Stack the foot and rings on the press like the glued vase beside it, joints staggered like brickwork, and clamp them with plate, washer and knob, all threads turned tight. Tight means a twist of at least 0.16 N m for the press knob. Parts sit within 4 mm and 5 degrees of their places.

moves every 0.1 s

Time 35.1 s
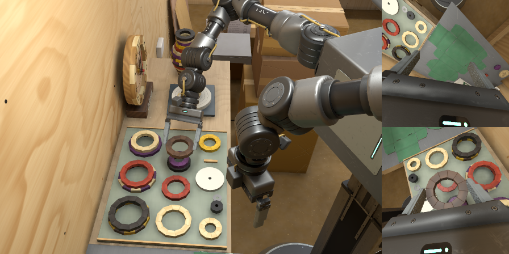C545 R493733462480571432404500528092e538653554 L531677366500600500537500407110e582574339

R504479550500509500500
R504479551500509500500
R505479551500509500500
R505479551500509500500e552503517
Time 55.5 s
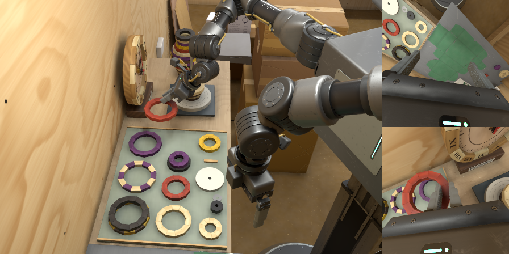C545 R478727515432571518525500597017e545651559 L531677366500600500537500407110e582574339

R521472545500502500500
R521472545e567513522
R521473545
R521473546501501500500
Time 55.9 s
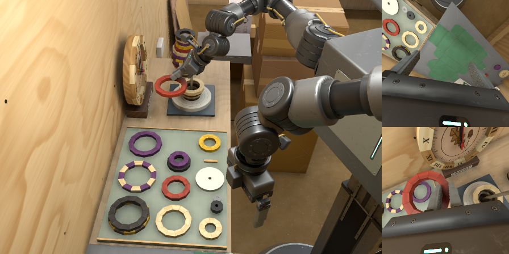C545 R487715534432571518527500596017e574656569 L531677366500600500537500407110e583574339

R521473546501502500500
R521473546
R521474546e546511498
R521476546500501501500
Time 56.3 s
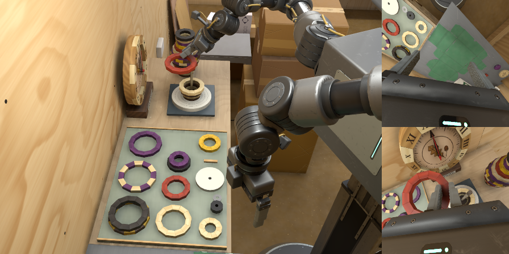C545 R496704553433571520528500596017e596659570 L531677366500600500537500407110e583574339

R521481546
R520488544500501500500
R516498535
R510507522e516511496
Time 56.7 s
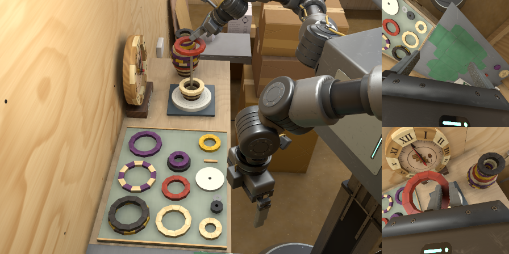C545 R504699571432571520529500596017e609662568 L531677366500600500537500407110e582574339

R505509511
R501506504
hold
hold
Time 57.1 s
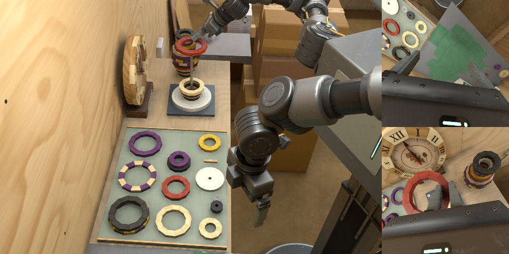C545 R505702574432571521529500596017e611665567 L531677366500600500537500407110e583574339

R501500499
hold
R500500500
hold
R500504500
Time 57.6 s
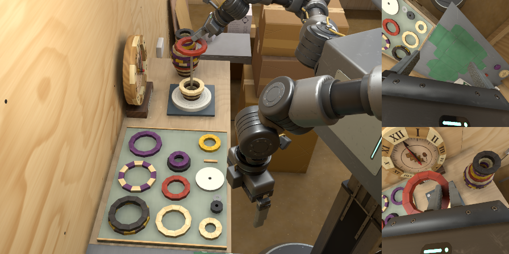C545 R505702574432571521529500596017e611665567 L531677366500600500537500407110e583574339

R500512499
R500526500
R500542500e505527492
R501553500e507534489
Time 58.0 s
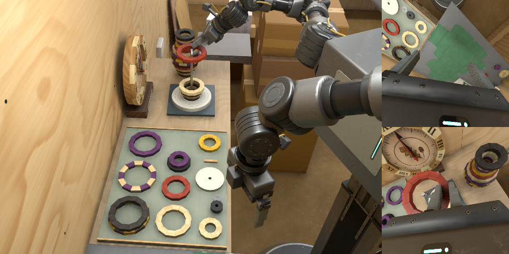C545 R505712574433571521529500596017e613670566 L531677366500600500537500407110e583574339

R500557500500499500500e506535488
R501557500e505536486
R501555499e504535485
R501547498e502528487
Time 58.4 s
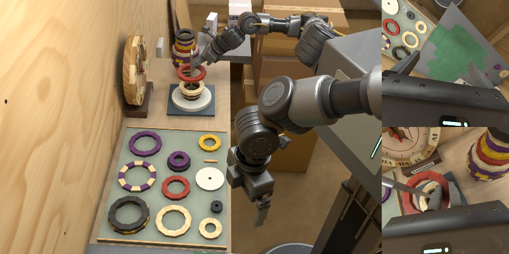C545 R505736574433571520529500596017e615685560 L531677366500600500537500407110e583574339

R501535499e501521490
R501523500e500514493
R500512500e499508496
R500505500500500500511
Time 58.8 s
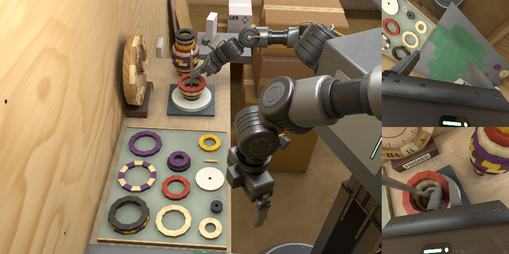C545 R505747574433571520528500596017e615692557 L531677366500600500537500407110e583574339

hold
R501500499
hold
hold
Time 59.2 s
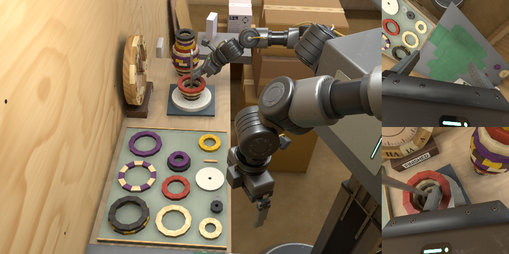C545 R505748574433571520529500596028e615692557 L531677366500600500537500407110e583574339

hold
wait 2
R505494499e504489504
R510489498e508476509
R508491498e505470512
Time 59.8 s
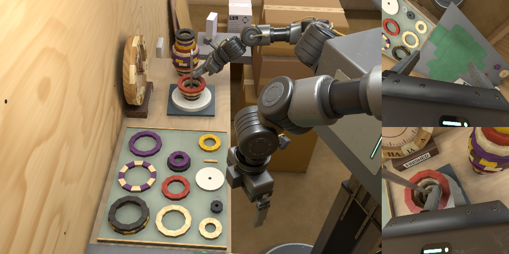C545 R508745573433571520529500596028e617687558 L531677366500600500537500407110e582574339

Re498469514
R500499499e493468514
Re490468513
Re488468512
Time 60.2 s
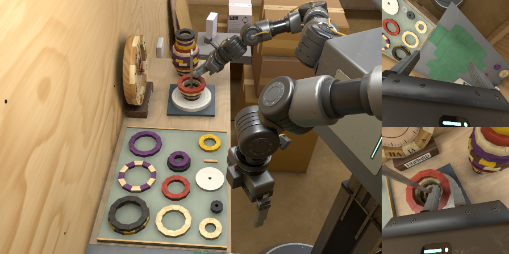C545 R508745573433571520529500596028e615674564 L531677366500600500537500407110e583574339

Re486469511
Re484469510
Re482469509
R500500500e481472507
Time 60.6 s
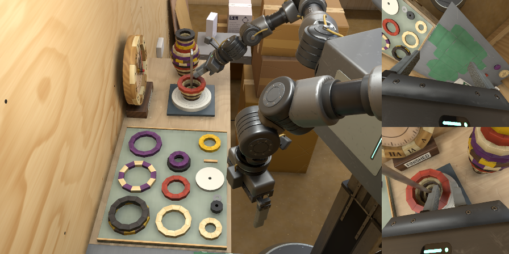C545 R508745573433571520529500596028e608661568 L531677366500600500537500407110e583574339

Re479473506
Re479474505
Re478477503 Le500499501
Re478479502 Le499497502
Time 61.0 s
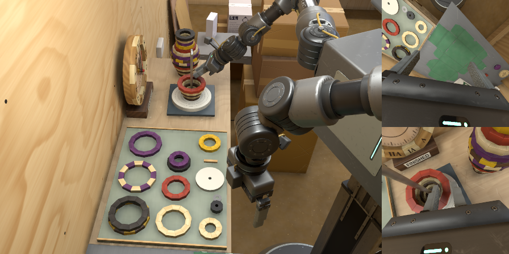C545 R508744573433571520529500596028e599651570 L531677366500600500537500407110e583574339

Re476479501
Re476483500
Re475484499
Re478484499
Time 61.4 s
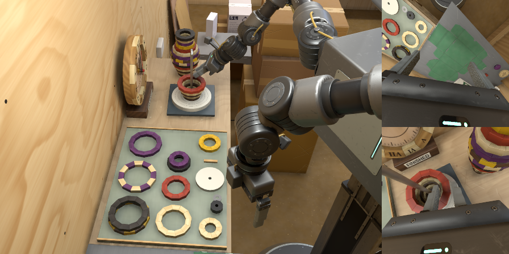C545 R508745573433571520529500596028e589643570 L531677366500600500537500407110e583573340

Re478487498
R500500499e476488497
Re479489497
R501499499500500500497e479490496
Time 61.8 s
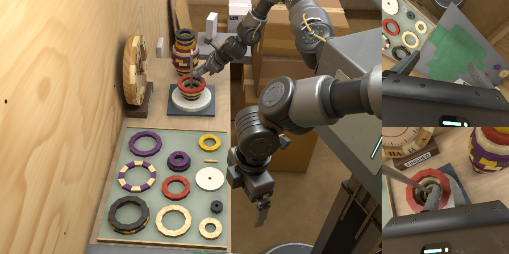C545 R508745573433571520529500596028e580638569 L531677366500600500537500407110e583573340

R507491493500500500497e491485497
R514482483500500500497
R509482470500499500500
R497490459
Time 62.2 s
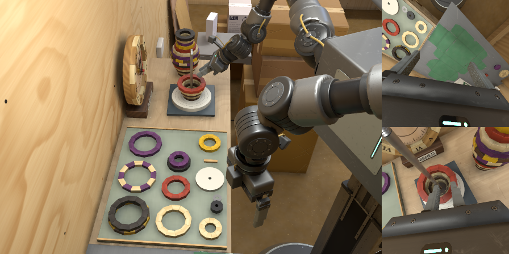C545 R511739564433571520528500596025e580632568 L531677366500600500537500407110e582573340

R486499451500498500500
R479504448500498500500
R477506448500498500500
R478505448500498500500
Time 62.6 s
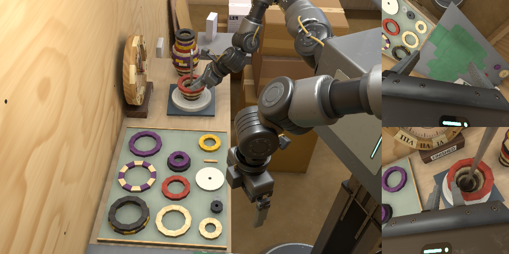C545 R503741543432571518525500597025e572638568 L531677366500600500537500407110e583573339

R480504448500498500500
R481504448500498501500
R480504448500498501500
R479505448500498500500
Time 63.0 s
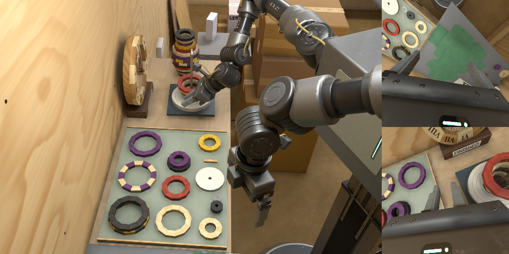C545 R495742522431571516523500597025e558649565 L531677366500600500537500407110e583573340

R478505448499498499500
R480505448499498499500
R481505450500498500500e448524468
R483505452500498500500e439518456
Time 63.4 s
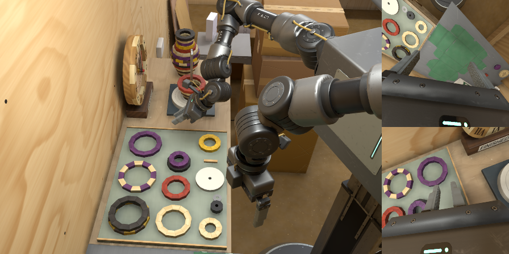C545 R486744500431571513520501598025e540660555 L531677366500600500537500407110e583573340

R481503454501498500500e431511441
R480504454e432511431
R479505451501499500500e439508425
R480506450501499499500e448499424
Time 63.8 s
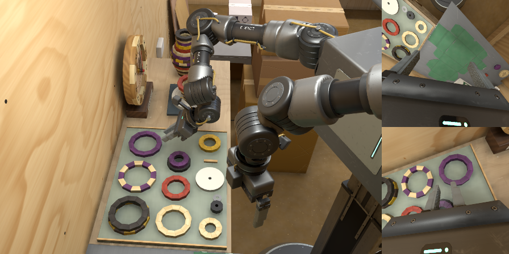C545 R478746479430571511516501599025e514665529 L531677366500600500537500407110e582573340

R480506451501499499500e458489426
R479504450500499500500e469487433
R480504450500498500500e481495443
R481505450e488503451
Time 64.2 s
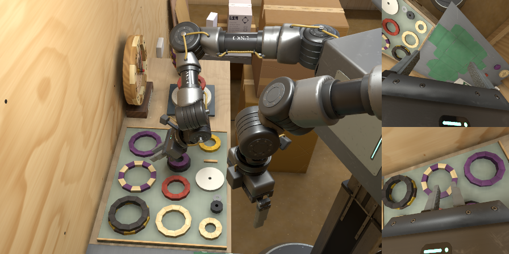C545 R469748458430571510514500599025e500661501 L531677366500600500537500407110e583574340

R481505450500498500500e492505455
R480505448500498500500
R480507450500498500500
R481509453500498500500
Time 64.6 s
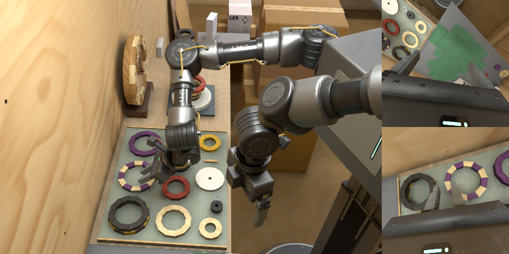C545 R460750437430571509512500599025e497664483 L531677366500600500537500407110e583574340

R484511463e501512474
R487514477e502513485
R492514490500499500500
R496510497
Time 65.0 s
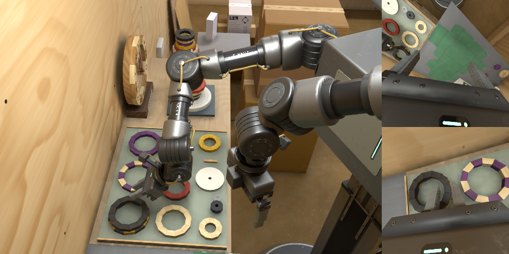C545 R455756428430571508511499599025e498668474 L531677366500600500537500407110e583573339

R499505501
hold
hold
hold
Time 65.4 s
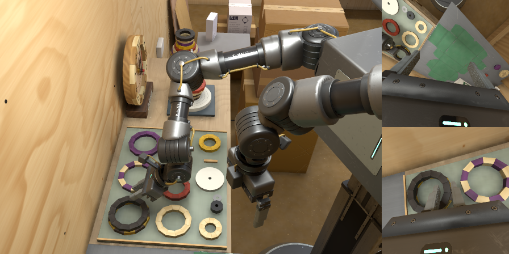C545 R455756429430571508510500599025e498669474 L531677366500600500537500407110e583573339

hold
R496505500
R493511501
R493515501
